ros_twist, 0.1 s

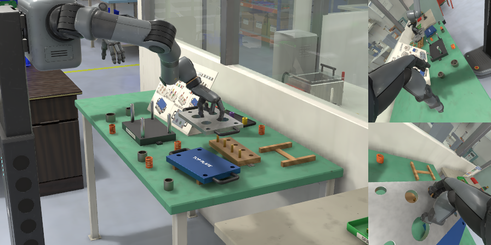R 599 -216 147, 1 0 -100, 68 -74 1, 53, tips 16 13 124, 27 83 125, 6 82 125, -13 42 57. L 421 498 252, -1 -1 -100, -26 96 -1, 96, tips 17 13 122, 29 -106 123, 6 -107 125, -18 -107 121. Base. Camera -330 -2001 828, 39 86 -33, 91 -42 -1

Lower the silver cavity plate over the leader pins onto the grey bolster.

right_twist: {linear: {x: -0.094, y: 0.177, z: 0.016}, angular: {x: 0.00, y: 0.00, z: 0.00}}
right_gripper: {position: 0.038}
right_thumb: {thumb_x: 0.000, thumb_y: 0.000, thumb_z: 0.000}
right_index: {index_x: 0.000, index_y: 0.000, index_z: 0.000}
right_middle: {middle_x: 0.000, middle_y: 0.000, middle_z: 0.000}
right_ring: {ring_x: 0.000, ring_y: 0.000, ring_z: 0.000}
left_twist: {linear: {x: 0.000, y: 0.000, z: 0.000}, angular: {x: 0.00, y: 0.00, z: 0.00}}
left_gripper: {position: 0.096}
left_thumb: {thumb_x: 0.000, thumb_y: 0.000, thumb_z: 0.000}
left_index: {index_x: 0.000, index_y: 0.000, index_z: 0.000}
left_middle: {middle_x: 0.000, middle_y: 0.000, middle_z: 0.000}
left_ring: {ring_x: 0.000, ring_y: 0.000, ring_z: 0.000}
cmd_vel: {linear: {x: 0.000, y: 0.000}, angular: {z: 0.00}}
